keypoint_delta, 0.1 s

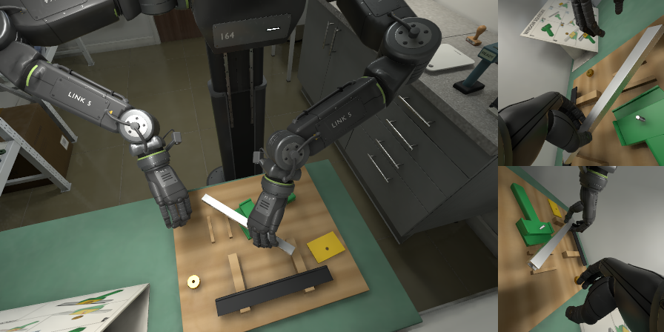R -174 510 265, -14 95 -28, 71 -10 -70, 38, tips 12 14 105, 17 65 106, 4 65 105, -11 65 102, -23 67 92. L 27 533 223, 20 97 -15, 64 -1 77, 13, tips 13 -27 104, 17 -53 105, 3 -52 105, -10 -48 102, -23 -49 92. Base. Camera 613, -2 79 61, 100 2 0

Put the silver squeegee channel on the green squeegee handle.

R500500500502500497496501503t500500500l500500500 L494500507487501479498501505t501482493i500512496m500505498r500501500l500500500
